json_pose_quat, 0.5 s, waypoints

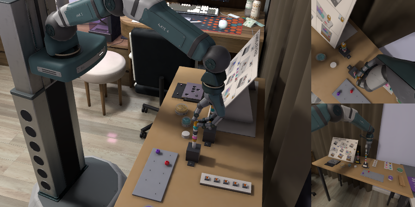R 658 -121 169, -59 -11 -80, 79 15 -60, 6, tips 14 35 124, 24 56 125, 6 57 124. Camera 866 -935 828, -33 74 -58, 91 41 1
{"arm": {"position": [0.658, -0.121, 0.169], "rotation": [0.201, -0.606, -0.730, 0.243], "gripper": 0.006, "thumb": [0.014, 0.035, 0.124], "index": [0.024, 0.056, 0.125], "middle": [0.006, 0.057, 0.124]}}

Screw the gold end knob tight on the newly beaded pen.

{"arm": {"position": [0.657, -0.124, 0.168], "rotation": [0.295, -0.889, -0.333, 0.110], "gripper": 0.000, "thumb": [0.017, 0.052, 0.118], "index": [0.022, 0.048, 0.122], "middle": [0.006, 0.050, 0.121]}}
